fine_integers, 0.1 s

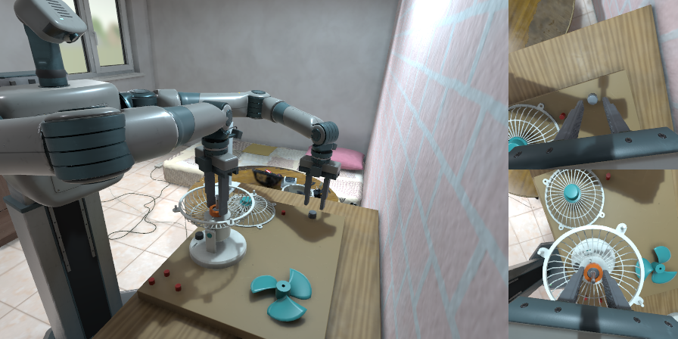R 448 163 177, 0 0 -100, 97 -25 0, 44. L 625 490 85, 0 0 -100, 100 3 0, 46. Base. Camera 889 -386 611, -46 79 -41, 85 52 3
44801,16292,17719,-24805,-19234,8,4395,62526,49048,8547,-21906,-22492,30,4586,0,0,0

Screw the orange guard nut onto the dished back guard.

44748,16267,17531,-29101,-11785,19,3406,62546,49046,8518,-21905,-22489,37,4586,-15,-8,-1
